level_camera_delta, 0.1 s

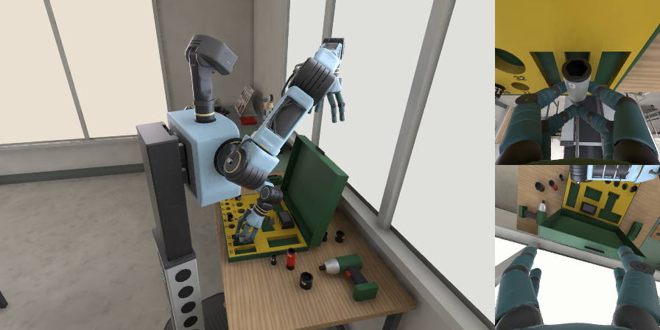R 284 279 968, 0 100 0, -48 0 88, 112, tips 19 -66 131, 19 66 131, -19 66 131, -19 -66 131. L -34 751 848, -54 84 -9, 17 0 -99, 22, tips 19 19 130, 19 -19 130, -19 -5 125, -19 5 125. Base. Camera 812, 0 45 89, 100 1 0

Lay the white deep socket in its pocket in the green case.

R500500500500500500500 L500504499501502494485t499480492i501535479m500517490r500483490 B500500500
